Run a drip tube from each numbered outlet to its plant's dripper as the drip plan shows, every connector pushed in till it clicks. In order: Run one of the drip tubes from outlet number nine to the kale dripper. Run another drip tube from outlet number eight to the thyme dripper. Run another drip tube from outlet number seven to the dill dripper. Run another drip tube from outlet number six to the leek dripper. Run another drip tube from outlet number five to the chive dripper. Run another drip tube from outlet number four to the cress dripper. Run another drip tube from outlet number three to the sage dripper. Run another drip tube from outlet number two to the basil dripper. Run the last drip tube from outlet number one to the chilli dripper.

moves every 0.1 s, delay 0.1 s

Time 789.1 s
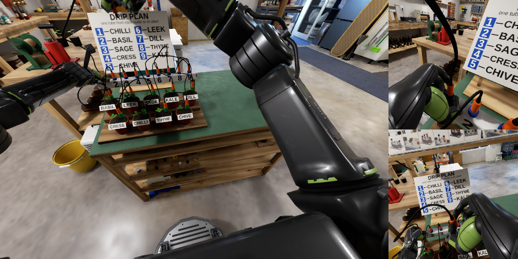C548 R445513373433569526526489596002t518534606i519556608m507545562r490543556l478542550e532525316 L388579406519570569588519456011t518471606i517434608m507456571r490459562l478461556e397545285

Lt499502501r500500502
Lt500498500i500501500l500500502
Lr500501501
Lt501498499r500501501l500500501
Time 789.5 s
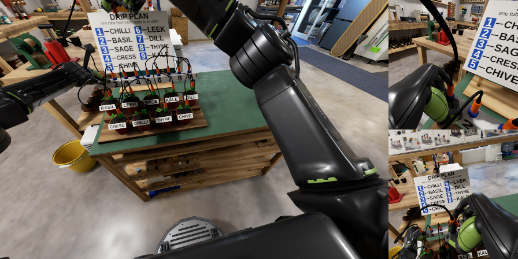C548 R445513373433569526526489596002t518534606i519556608m507545562r490543556l478542550e533525316 L388579406519570569588519456015t516475607i517433608m507456574r490459564l479461559e397545285

Lr500501501
hold
hold
L501498498
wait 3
L500497497499499497500
L500495496498499493500
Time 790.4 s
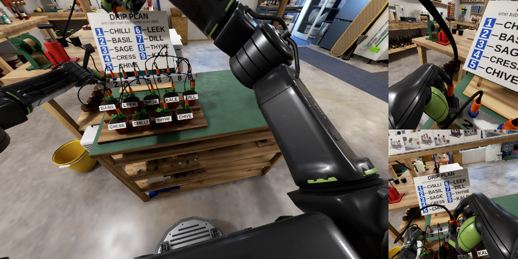C548 R445513373433569526526489596002t518534606i519556608m507545562r490543556l478542550e533525316 L388579406520570569588518456013t517473606i517433608m507456574r490460566l478461560e397545285

L500493496498499491500
L500493496498499492500
L500494496498499492500
L501495496499499493500
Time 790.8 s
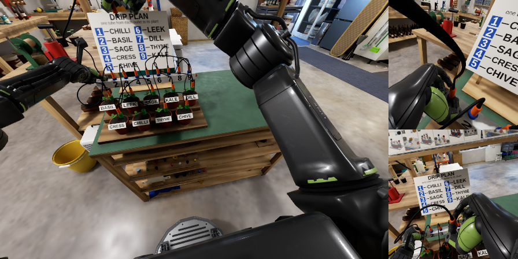C548 R445513373433569526526489596002t518534606i519556608m507545562r490543556l478542550e533525316 L387577405526569567590507457013t517473606i517433608m507456574r490460566l478461560e397544284

hold
L502498498500500499500
hold
hold
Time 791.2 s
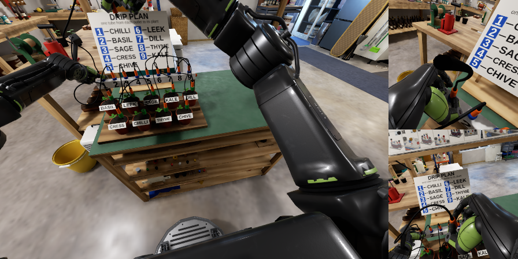C548 R445513373433569526526489596002t518534606i519556608m507545562r490543556l478542550e533525316 L387576404530568566591500458013t517473606i517433608m507456574r490460566l478461560e396544284

hold
hold
hold
hold
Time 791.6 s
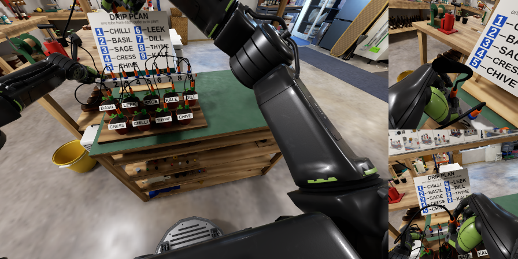C548 R445513373433569526526489596002t518534606i519556608m507545562r490543556l478542550e533525316 L387576404531568566591500458013t517473606i517433608m507456574r490460566l478461560e396544284

L502498499t500496500i500505500
L503498499
Lt500496500i501505500
Li501505500
Lt500498500i501505500
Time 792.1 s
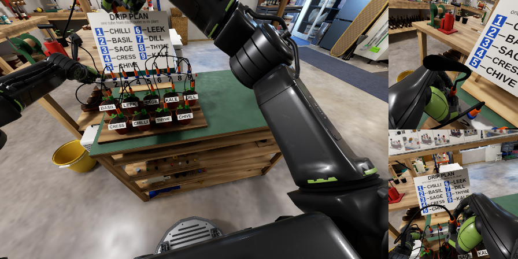C548 R445513373433569526526489596002t518534606i519556608m507545562r490543556l478542550e533525316 L388576404531568566591500458006t517469606i518439608m507456574r490460566l478461560e396544284

Lt500498500i500505500
Lt500497500i500505500
Lt500498499i500503498m500500499
Lt501492497i502508496m500500497r500500498l501500498
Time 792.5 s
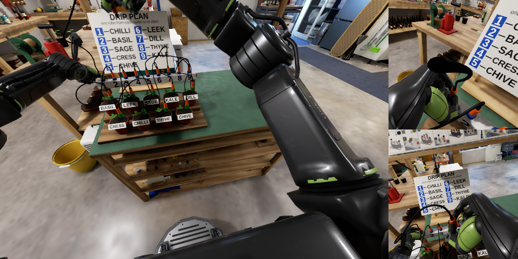C548 R445513373433569526526489596002t518534606i519556608m507545562r490543556l478542550e533525316 L388576404531568566591500458003t517467607i518443609m507456574r490460566l478461560e396544284

Lt502487494i503512493r500500497
Lt502487494i503513493m500500497r500500497l501500497
Li501513492m500500497r500500497
Lt502487493m500500497r500500497l501500497
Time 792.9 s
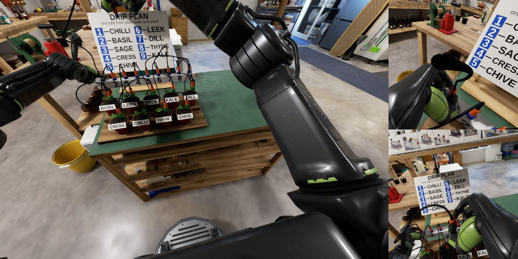C548 R445513373433569526526489596002t518534606i519556608m507545562r490543556l478542550e533525316 L388576404530568567591500458002t517466606i518443609m507456571r490460563l479461557e396544284

Lm500500497r500500497
Lt501490495i501510494m500500497r500500497l500500498
Li500510494m500500497r500499497l500500498
Lm500500497l500499498
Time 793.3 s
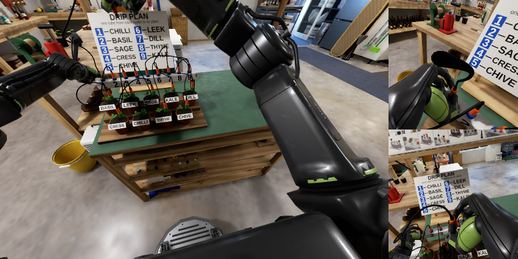C548 R445513373433569526526489596002t518534606i519556608m507545562r490543556l478542550e532525316 L388576404531568566591500458001t518466606i521444609m507456566r490460558l479461554e396544284

Lm500500497
Li501511493m500499498r499499499l500499499
Lt501488494i501512492m500499498l500499499
Lt501487494i502513492r500499499
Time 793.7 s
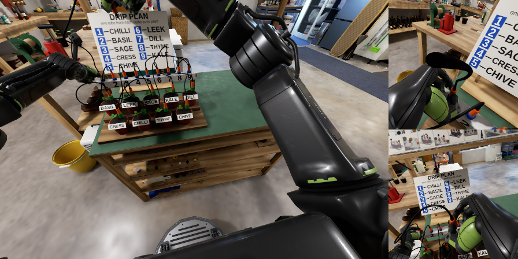C548 R445513373433569526526489596002t518534606i519556608m507545562r490543556l478542550e532525316 L388576404531568566591500458002t518466606i519443609m507456563r490459557l479460552e396544284

Li500513492r500499499l500499499
Lt502482491i498515490r500498499
Lt504480488i503520486
L501503499500500502500t504477485i505522483
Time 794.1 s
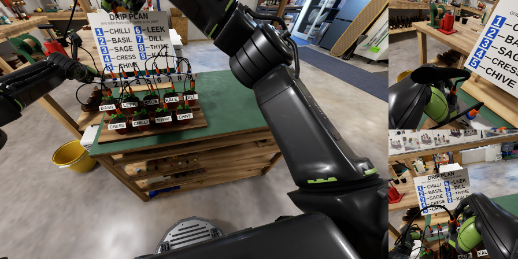C548 R445513373433569526526489596002t518534606i519556608m507545562r490543556l478542550e532525316 L388576404531568567591500458002t516466607i519444609m507455562r490457556l478458551e396544284

L502505499501500504500
L502507498502500505500
L501508498502500505500e500499501
L501510499501500505500e501501501
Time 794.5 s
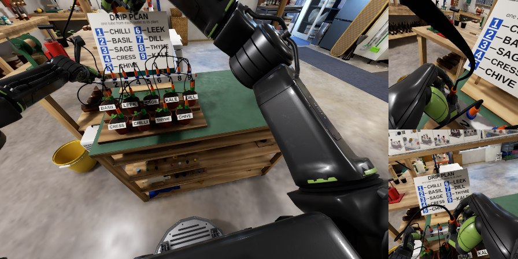C548 R445513373433569526526488596002t518534606i519556608m507545562r490543556l478542550e532525316 L388576405527568569590507458002t517466606i519443609m507455562r490457556l478458551e396544284

L501512499501500504500e500505500
L500513499501500504500
L500515498501499505500
L500516498500499505500
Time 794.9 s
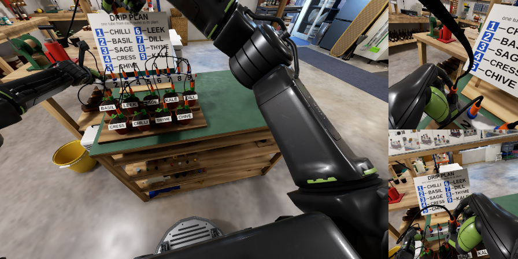C548 R445514373433569526526489596002t518534606i519556608m507545562r490543556l478542550e532526316 L387577405522567571590514458001t519465606i519444609m507455562r490457556l478458551e395544284

L500516498500500504500
L500515498
Lt500479488i505522484
hold
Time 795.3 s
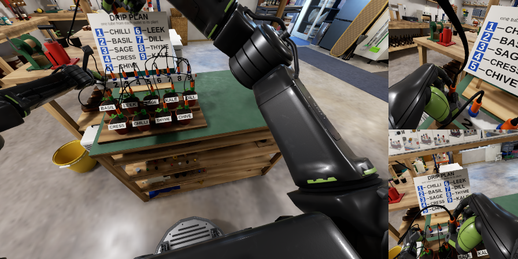C548 R445514373433569526526489596002t518534606i519556608m507545562r490543556l478542550e532526316 L388579405520566572589519459000t521464604i519444608m507455562r490457556l478458551e395545284

hold
hold
hold
L500499499500500500500
hold
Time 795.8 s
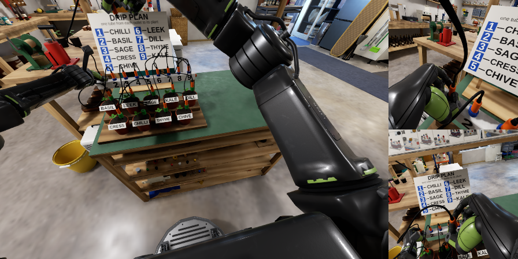C548 R445514373433569526526489596002t518534606i519556608m507545562r490543556l478542550e532525316 L387579405520566572589519459000t521463604i519443608m507455562r490457556l478458551e395545284

L501500499
hold
L501498499
hold
hold
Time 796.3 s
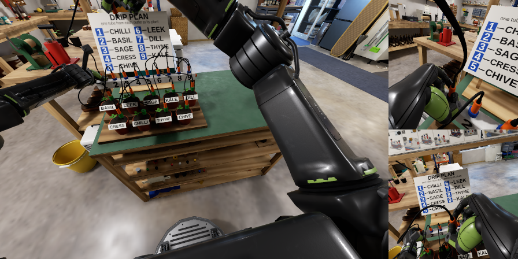C548 R445514373433569526526489596002t518534606i519556608m507545562r490543556l478542550e532525316 L388578405520566572589518459000t520464605i518444608m507455562r490457556l478458551e395545284

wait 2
Lt500484491i504517488m500500502r500501501l500500501
Lt498495498i501505496m500501506r500502504l500501503
Lt497505501i499493499m500501511r500501506l500501505
Lt497508502i499491499r500502508l501502507
Lt497509503i499491499
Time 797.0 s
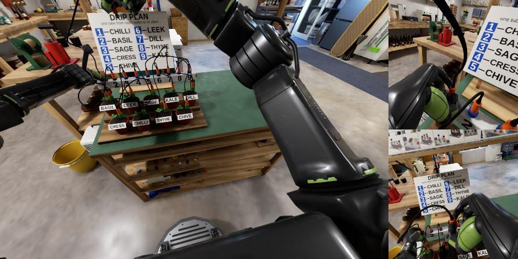C548 R445514373433569526526489596002t518534606i519556608m507545562r490543556l478542550e532525316 L388578405520566572589519459006t518468606i518438607m507456572r490459562l478460556e395545283

Lt499505501i500496500l501501503
Lt500501500r500500501
L503498498r500500501
Li500501500
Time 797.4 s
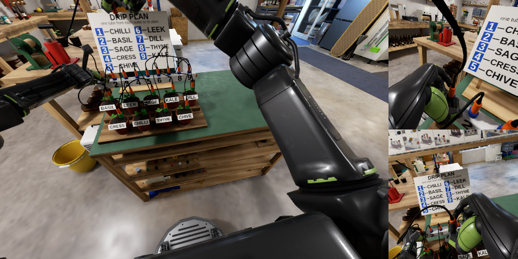C548 R445514373433569526526489596002t518534606i519556608m507545562r490543556l478542550e533525316 L388578405520566572589518459013t517473607i518434607m507456574r490460565l479461559e395545283

Lt500499499
hold
L501499498
L498502492
L494506484499500501500
L489497474
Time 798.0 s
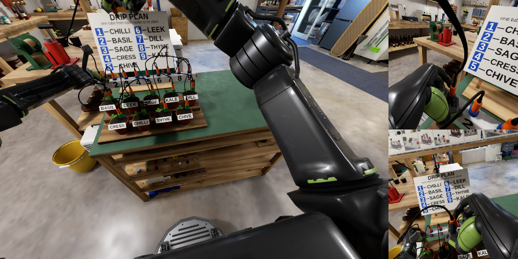C548 R445514373433569526526489596002t518534606i519556608m507545562r490543556l478542550e533525316 L387579404520567572589519459011t517472606i518435607m507456574r490460566l479461559e394545282

L486483466
L486472463e475485467
L487467463500500499500e479483468
L488468461499499498500
